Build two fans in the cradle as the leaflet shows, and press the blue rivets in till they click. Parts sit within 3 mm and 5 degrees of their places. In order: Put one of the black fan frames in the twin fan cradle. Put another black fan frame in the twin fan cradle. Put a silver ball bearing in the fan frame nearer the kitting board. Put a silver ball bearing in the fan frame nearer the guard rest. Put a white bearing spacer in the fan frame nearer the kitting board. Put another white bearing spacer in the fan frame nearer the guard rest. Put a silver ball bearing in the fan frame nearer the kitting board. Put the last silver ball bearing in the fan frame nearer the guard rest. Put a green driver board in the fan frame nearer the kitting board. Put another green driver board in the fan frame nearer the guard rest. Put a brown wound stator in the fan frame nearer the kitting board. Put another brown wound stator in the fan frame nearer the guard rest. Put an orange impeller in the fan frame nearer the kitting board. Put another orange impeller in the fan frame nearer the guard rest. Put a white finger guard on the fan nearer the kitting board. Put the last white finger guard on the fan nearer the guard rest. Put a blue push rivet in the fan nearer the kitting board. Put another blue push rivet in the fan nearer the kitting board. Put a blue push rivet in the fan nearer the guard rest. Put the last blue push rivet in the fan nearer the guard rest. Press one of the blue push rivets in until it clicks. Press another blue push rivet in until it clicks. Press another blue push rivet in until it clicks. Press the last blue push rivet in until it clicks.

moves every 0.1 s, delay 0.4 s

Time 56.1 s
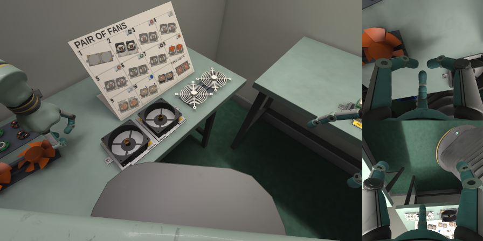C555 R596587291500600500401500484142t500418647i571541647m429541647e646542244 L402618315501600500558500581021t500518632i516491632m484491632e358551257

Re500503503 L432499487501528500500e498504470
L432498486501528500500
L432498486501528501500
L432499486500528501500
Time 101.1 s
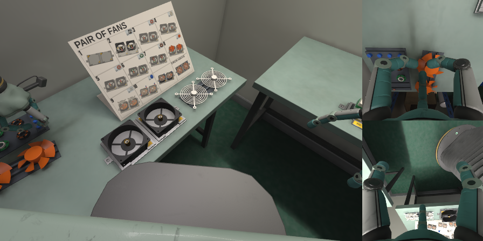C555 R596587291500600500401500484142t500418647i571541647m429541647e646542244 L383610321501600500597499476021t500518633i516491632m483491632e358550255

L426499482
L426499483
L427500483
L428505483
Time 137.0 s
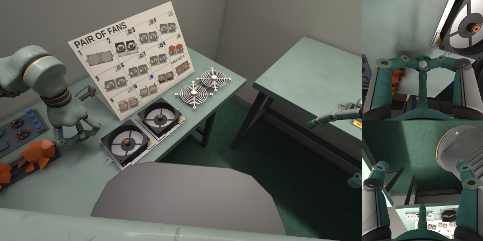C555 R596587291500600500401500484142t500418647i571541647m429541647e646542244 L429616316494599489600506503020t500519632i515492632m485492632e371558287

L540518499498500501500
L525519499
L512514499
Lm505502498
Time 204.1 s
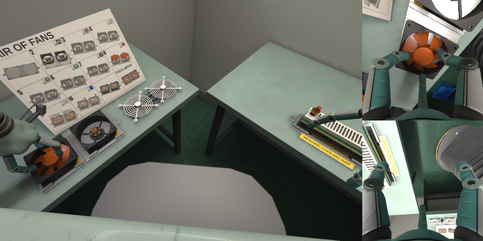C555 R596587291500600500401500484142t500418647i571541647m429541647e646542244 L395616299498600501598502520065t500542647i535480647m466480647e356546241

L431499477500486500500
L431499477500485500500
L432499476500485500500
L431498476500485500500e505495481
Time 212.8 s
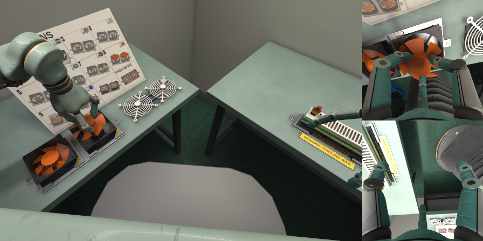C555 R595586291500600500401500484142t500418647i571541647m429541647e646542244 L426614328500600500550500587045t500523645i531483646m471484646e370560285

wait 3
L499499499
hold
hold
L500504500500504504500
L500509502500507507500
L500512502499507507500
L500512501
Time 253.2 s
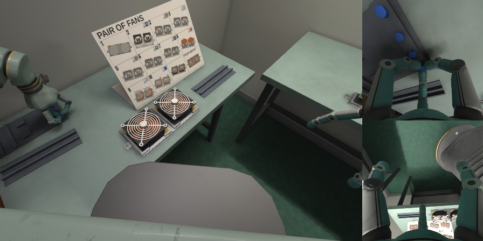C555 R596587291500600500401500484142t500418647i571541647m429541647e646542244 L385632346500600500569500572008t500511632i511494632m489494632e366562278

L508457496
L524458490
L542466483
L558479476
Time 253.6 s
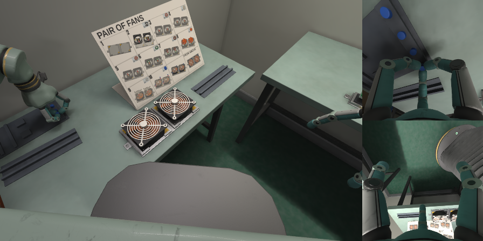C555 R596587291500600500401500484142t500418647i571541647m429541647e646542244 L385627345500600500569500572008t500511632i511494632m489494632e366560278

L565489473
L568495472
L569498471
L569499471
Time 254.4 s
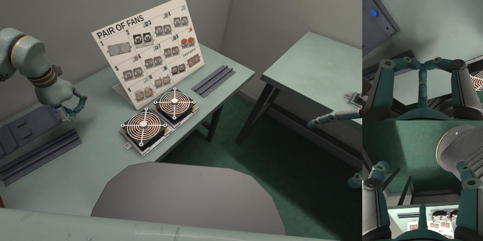C555 R596587291500600500401500484142t500418647i571541647m429541647e646542244 L415615334499600500569500572008t500511632i511494632m489494632e368559282

L568499472
L569499471
L568499472
L564499473
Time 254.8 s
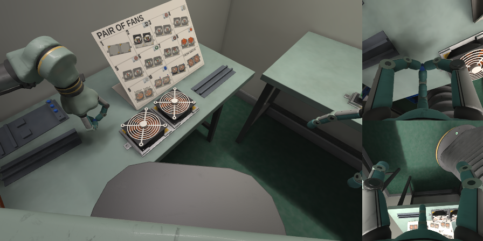C555 R595587291500600500401500484142t500418647i571541647m429541647e646542244 L436615326499600501569500572008t500511632i511494632m489494632e375562292

L557500476
L544504480
L531507486
L517506491
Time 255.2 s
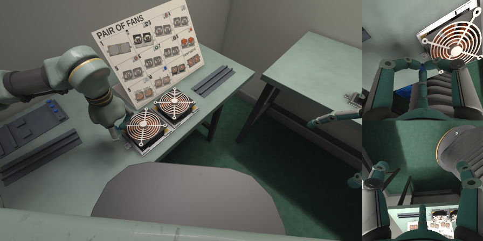C555 R595587291500600500401500484142t500418647i571541647m429541647e646542244 L459615316499600500569500572008t500511632i511494632m489494632e389567306

L508504495
hold
hold
hold
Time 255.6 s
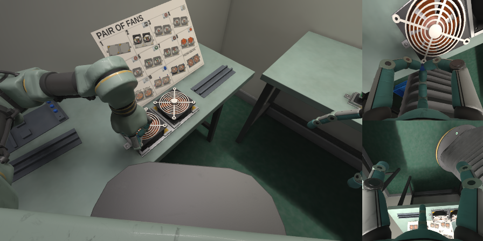C555 R595587291500600500401500484142t500418647i571541647m429541647e646542244 L469617312499600500569500572008t500511632i511494632m489494632e400570313

hold
hold
hold
L498499500
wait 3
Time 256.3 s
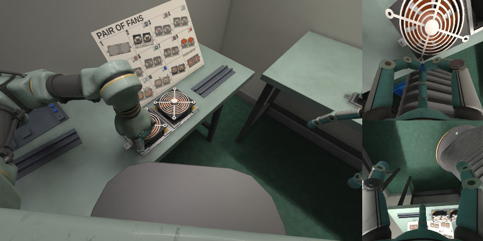C555 R595587291500600500401500484142t500418647i571541647m429541647e646542244 L470617312500600500569500572008t500511632i511494632m489494632e401571314

L499499499
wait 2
L498504497
L498509496
L498511496
L498510497
L499508498
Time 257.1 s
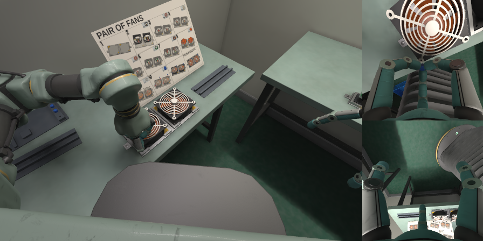C555 R595587291500600500401500484142t500418647i571541647m429541647e646542244 L469618312500600500569500572008t500511632i511494632m489494632e400571314

L499507499
L499505499
L499504499
L499503499
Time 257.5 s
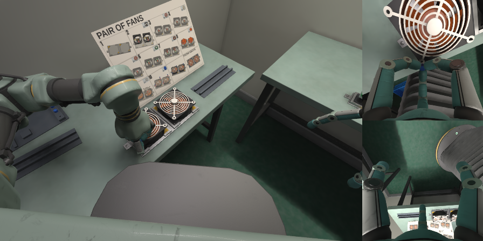C555 R595587291500600500401500484142t500418647i571541647m429541647e646542244 L469621311500600500569500572008t500511632i511494632m489494632e400573313

L499503499
hold
hold
hold
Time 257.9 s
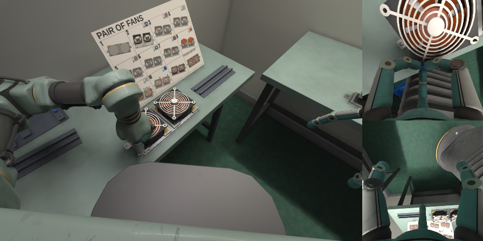C555 R595587291500600500401500484142t500418647i571541647m429541647e646542244 L469623311500600500569500572008t500511632i511494632m489494632e400574312

hold
Lt500498499i497502498m503502498
Lt500499500i499500500m501500500
Lt500502500i501499500m499499500
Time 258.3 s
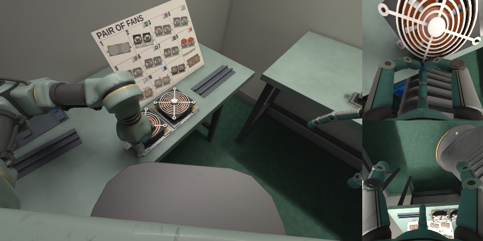C555 R595587291500600500401500484142t500418647i571541647m429541647e646542244 L469623311500600500569500572008t500511632i511494632m489494632e400575312

Lt500503500i502499500m498499500
Li502499499m498499499
hold
Lt500501500i501500500m499499500
Lt500501500i501500501m499499501
Lt500501500
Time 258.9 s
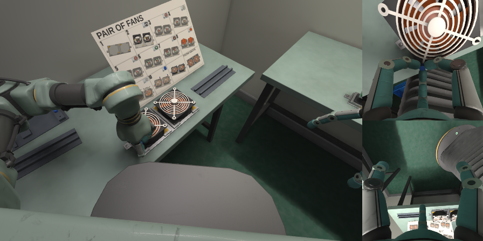C555 R595587291500600500401500484142t500418647i571541647m429541647e646542244 L469623311500600500569500572014t500515632i513492632m487493632e400575312

Li500499501
Lt500501500
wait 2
L496492501500502499500t500502500i502499500m498498500
L490485503500505499500
L477481509500510500500
L463482515500513500500
L449487521500517500500
L439492526500519500500
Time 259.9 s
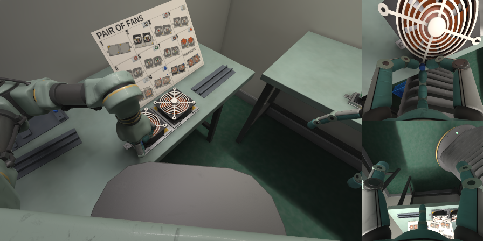C555 R595587291500600500401500484142t500418647i571541647m429541647e646542244 L468622312500600500570500571019t500518632i515491633m485491632e399574312

L434496528500520500500
L432497529500520500500
L431498529500521500500
L431498529501521500500
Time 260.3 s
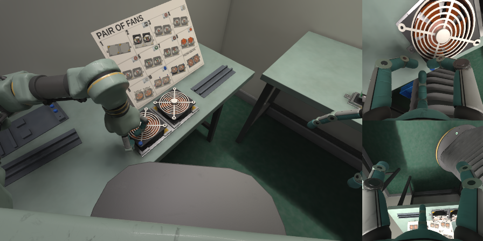C555 R595587291500600500401500484142t500418647i571541647m429541647e646542244 L458618316500600500579500561021t500518632i516491633m484491632e387566304

L431499529501522500500
L432499528501521500500
L432499529500521500500
L432499529500521500500
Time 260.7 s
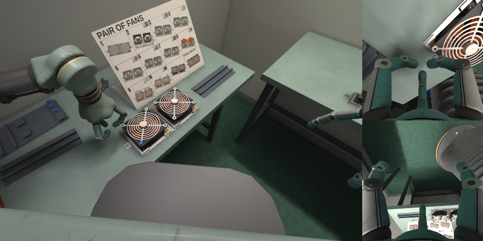C555 R596587291500600500401500484142t500418647i571541647m429541647e646542244 L438617325500600499590500543021t500518632i516491633m484491632e374560292

L432499529500522500500
L431499529501522500500
L432499528501522500500
L433500528501521501500
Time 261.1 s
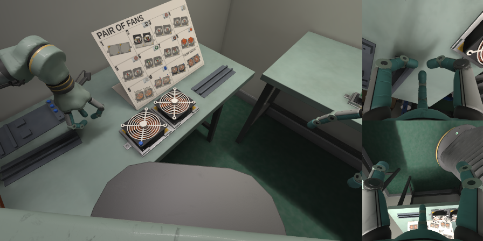C555 R596587291500600500401500484142t500418647i571541647m429541647e646542244 L415618336501600499598499520021t500518632i516491633m484491632e368556283

L438504526501520501500
L445510523501519501500
L460515517500516501500
L474517510500512501500
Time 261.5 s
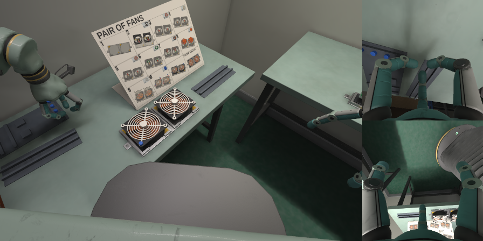C555 R596587291500600500401500484142t500418647i571541647m429541647e646542244 L394618345501600500600499498021t500518632i516491633m484491632e366554280

L487513505500508500500
hold
L498502500
hold
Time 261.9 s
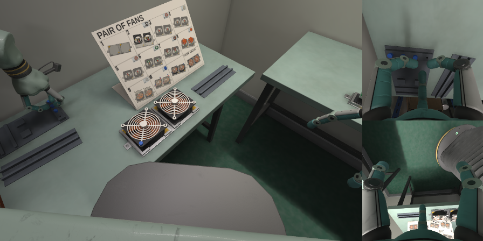C555 R596587291500600500401500484142t500418647i571541647m429541647e646542244 L380621351501600500598499481021t500518632i516491633m484491632e368555282

hold
hold
hold
hold
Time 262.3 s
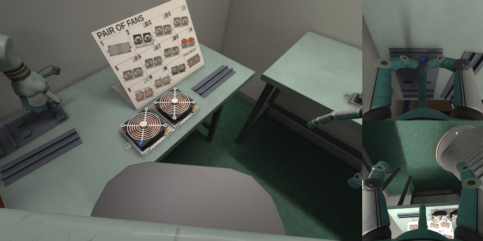C555 R596587291500600500401500484142t500418647i571541647m429541647e646542244 L378624351501600500597499476021t500518632i516491633m484491632e368556282

L502498499
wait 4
L500505498
L500512498
L500517498
L501519499
L501516499
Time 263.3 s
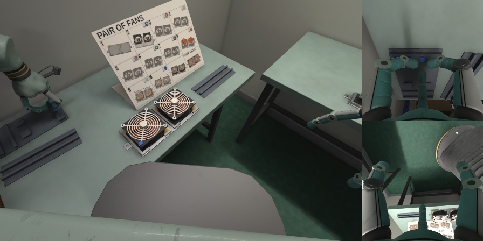C555 R596587291500600500401500484142t500418647i571541647m429541647e646542244 L379624351501600500597499476021t500518632i516491633m484491632e368556282

L501513499
L500508499501500501500
hold
hold
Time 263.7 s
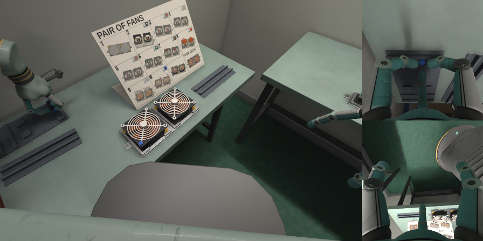C555 R596587291500600500401500484142t500418647i571541647m429541647e646542244 L379629351501600500597499476021t500518632i516491633m484491632e368558283

hold
hold
Lt500495500i496502500m504503500
hold
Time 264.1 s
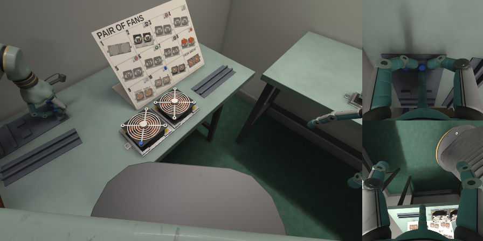C555 R596587291500600500401500484142t500418647i571541647m429541647e646542244 L379632351500600500597500476021t500518632i516491633m484491632e368559282

Lt500495500i496502500m504503500
Lt500496500i496502500m499500499
Lt500496500i496502500
Lt500500499i499501499m503502498
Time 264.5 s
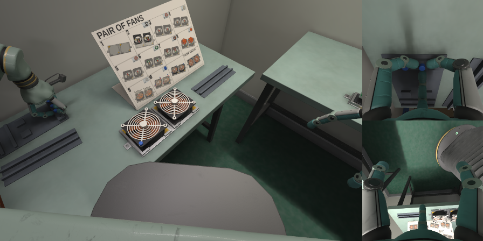C555 R596587291500600500401500484142t500418647i571541647m429541647e646542244 L378632351500600500597500476015t500514632i514492632m486492633e368559282

Lt500499498i497503497m507504496
Lt500498497i496504495m508504496
Lt500498498i497503497m505502498
Lm503502499
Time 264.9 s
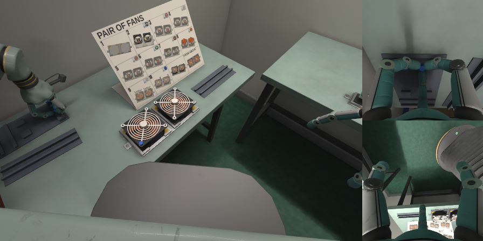C555 R596587291500600500401500484142t500418647i571541647m429541647e646542244 L379632351500600500597500476012t500512633i511493633m486492632e368559282

hold
hold
L500497499
L500494499
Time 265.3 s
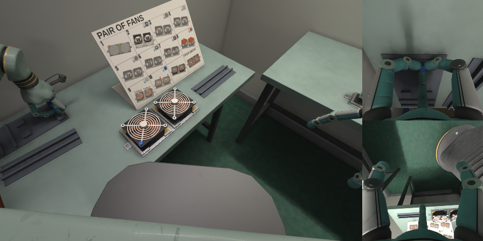C555 R596587291500600500401500484142t500418647i571541647m429541647e646542244 L379632351500600500597500476009t500512631i511494631m489494631e368559282

L500487499
L500478499
L501465499
L502453499
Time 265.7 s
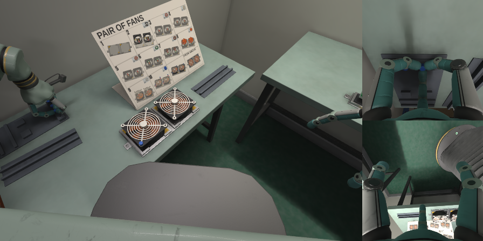C555 R596587291500600500401500484142t500418647i571541647m429541647e646542244 L379632351500600500597500476009t500512631i511494631m489494631e368559282

L510445497
L521444496
L540456493
L555471491i498503499m503502498
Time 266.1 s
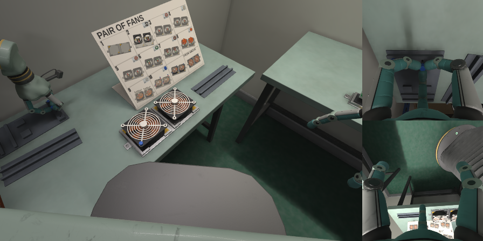C555 R596587291500600500401500484142t500418647i571541647m429541647e646542244 L379624351500600500597500476009t500512631i511494631m489494632e368556282

L567485489
L571493489
L573497489
L573499490
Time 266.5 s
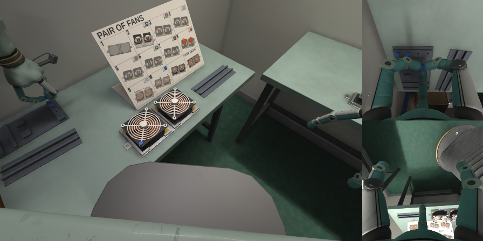C555 R596587291500600500401500484142t500418647i571541647m429541647e646542244 L390609350500600501597500476009t500512631i511494632m489494631e368551282

L574499492
L574499494
L574499496
L574499498
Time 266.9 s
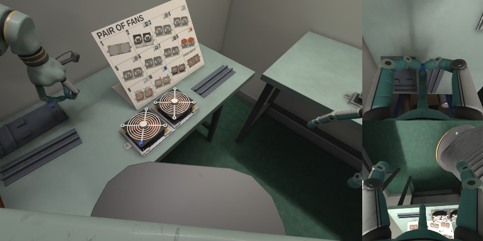C555 R596587291500600500401500484142t500418647i571541647m429541647e646542244 L409608347499600501597501476009t500513631i512495632m489494631e371551288

L574499500
L574499502
L574501504
L572504504500500499500
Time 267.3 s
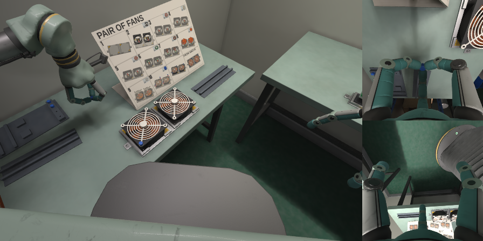C555 R595587291500600500401500484142t500418647i571541647m429541647e646542244 L432608346499600500597501476009t500513631i512495632m489494631e379553299

L565512504
L554520503
L536525501e531522516
L519525500
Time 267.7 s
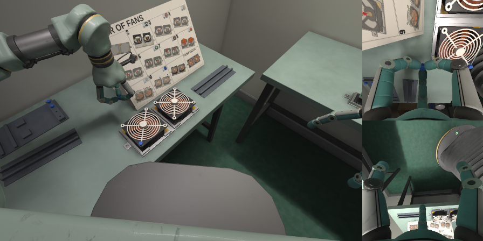C555 R595587291500600500401500484142t500418647i571541647m429541647e646542244 L454608347500600500597500476009t500513631i512495632m489494631e393554312

L507517499
L501509499i496502498m501502499
hold
L499500499500500500500
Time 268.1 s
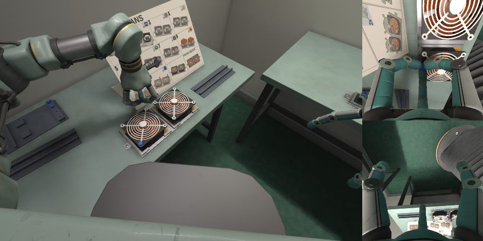C555 R595587291500600500401500484142t500418647i571541647m429541647e646542244 L468615348500600500597500476009t500513631i512495632m489494631e404559318

hold
hold
hold
hold
